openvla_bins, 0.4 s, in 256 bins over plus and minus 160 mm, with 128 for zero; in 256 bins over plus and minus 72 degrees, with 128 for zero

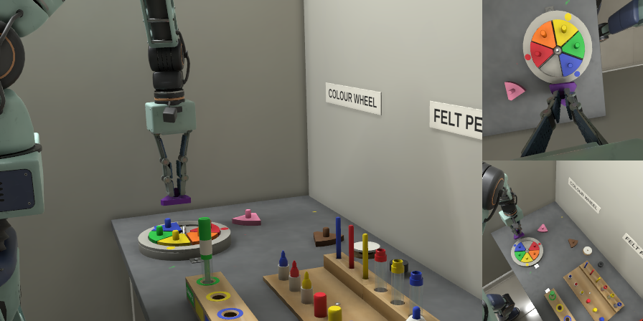R -142 55 1434, 4 98 21, -93 11 -34, 11. Base. Camera 1239, -5 -98 -20

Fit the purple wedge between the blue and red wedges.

151 138 95 126 80 118 0 128 128 128
